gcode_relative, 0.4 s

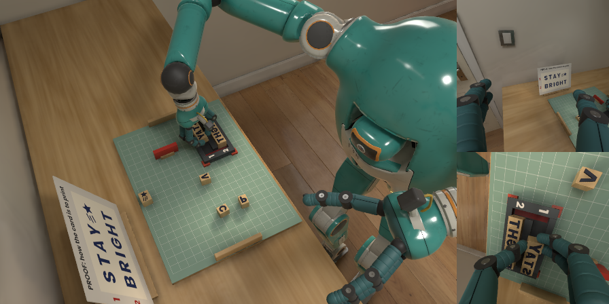R 365 -372 57, -18 1 -98, 98 3 -18, 17, tips 0 -17 145, 12 14 145, -12 20 147. L 519 135 382, 77 -54 -35, -58 -82 0, 126, tips 0 75 145, 12 -74 147, -12 -74 147. Base. Camera 759 251 904, -38 -49 -78, -75 66 -5

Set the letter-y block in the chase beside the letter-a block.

T1 G91 G1 X2.4 Y-1.5 Z-5.2 A0.6 B-0.3 C-0.5 S4.1
T1 M100 (thumb) 0.0 -4.8 0.9
T1 M100 (index) 0.0 3.9 1.4
T1 M100 (middle) 0.0 4.8 1.6
